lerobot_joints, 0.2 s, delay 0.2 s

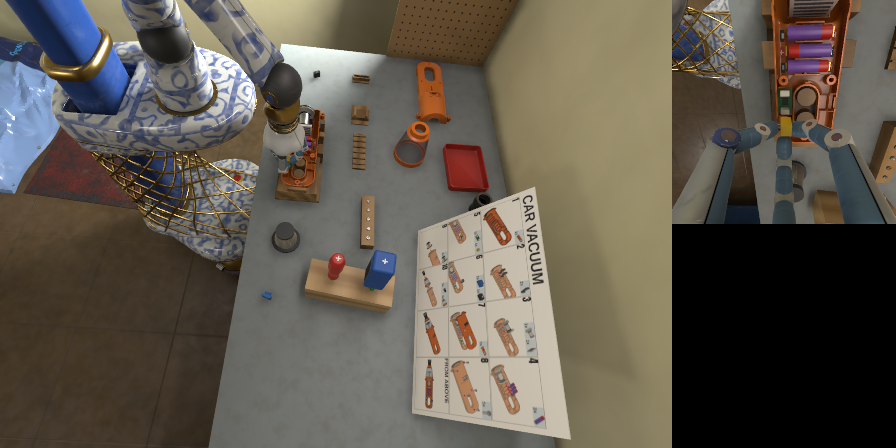R joints 71 19 38 122 -12 48 5, 348 -209 885, -2 8 -100, 85 -52 -6, 10, tips 0 -16 146, 13 8 146, -7 4 143. Torso joints 471. Base. Camera 433 -708 1582, 6 44 -90, 100 4 8
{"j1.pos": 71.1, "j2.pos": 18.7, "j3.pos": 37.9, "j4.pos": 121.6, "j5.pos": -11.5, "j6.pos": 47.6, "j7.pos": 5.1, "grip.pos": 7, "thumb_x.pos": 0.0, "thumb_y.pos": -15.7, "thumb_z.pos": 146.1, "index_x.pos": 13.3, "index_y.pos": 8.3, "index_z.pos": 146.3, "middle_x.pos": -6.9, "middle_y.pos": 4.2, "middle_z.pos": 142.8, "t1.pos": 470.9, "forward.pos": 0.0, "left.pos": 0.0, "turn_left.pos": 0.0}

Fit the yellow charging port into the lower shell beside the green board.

{"j1.pos": 70.5, "j2.pos": 20.6, "j3.pos": 36.5, "j4.pos": 122.0, "j5.pos": -13.2, "j6.pos": 45.7, "j7.pos": 5.8, "grip.pos": 0, "thumb_x.pos": 0.0, "thumb_y.pos": -10.0, "thumb_z.pos": 144.2, "index_x.pos": 8.3, "index_y.pos": 1.2, "index_z.pos": 143.1, "middle_x.pos": -6.5, "middle_y.pos": 3.8, "middle_z.pos": 142.7, "t1.pos": 470.9, "forward.pos": 0.0, "left.pos": 0.2, "turn_left.pos": 0.0}
